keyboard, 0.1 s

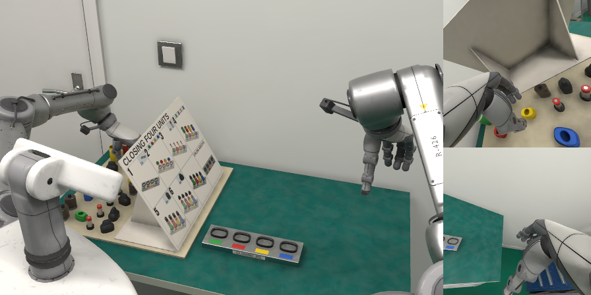R 307 550 842, 0 100 0, 68 0 73, 104, tips 9 -10 133, 25 112 135, 7 113 135, -11 113 131. L -293 890 1416, 4 100 -1, -99 4 14, 43, tips 14 -21 134, 25 -80 135, 7 -80 136, -11 -43 71. Base. Camera 959, 0 50 86, 100 0 0

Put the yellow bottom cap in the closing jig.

L> d1 f11
